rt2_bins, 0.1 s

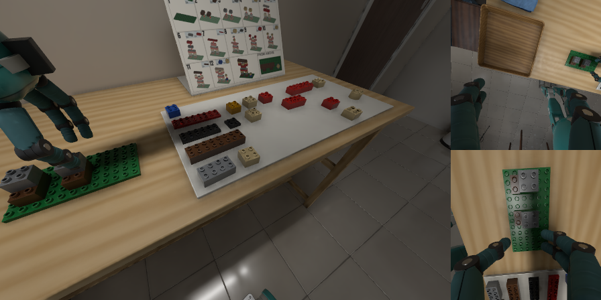R 448 28 838, 3 -2 -100, 98 -21 4, 49, tips 0 -33 145, 12 32 147, -12 33 147. L 441 401 1124, 0 0 -100, 0 -100 0, 126, tips 0 75 145, 12 -74 147, -12 -74 147. Base. Head -39 46. Camera 169 -50 1000, 54 -44 -72, -63 -78 0

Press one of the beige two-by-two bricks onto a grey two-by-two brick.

0 118 112 128 128 128 128 150 128 128 128 128 128 128 128 128 128 128 128 128 128 128 128 0 128 128 128 128 128 128 128 128 128 128 128 128 128 128
